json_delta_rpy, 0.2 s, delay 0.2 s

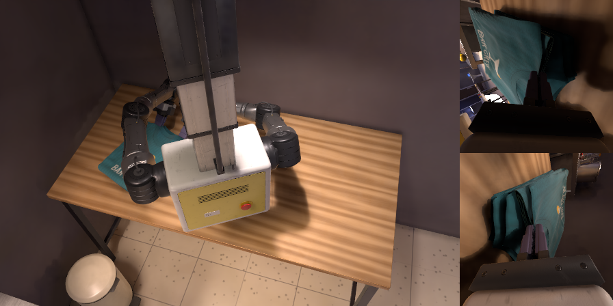R 477 75 89, -58 70 -42, -27 32 91, 3. L 586 171 93, -45 55 -71, 45 -55 -71, 3. Base. Camera -712 73 1450, 60 -10 -79, -25 -97 -6

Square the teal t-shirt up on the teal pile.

{"right": {"grip": 0.05}, "left": {"grip": 0.04}}
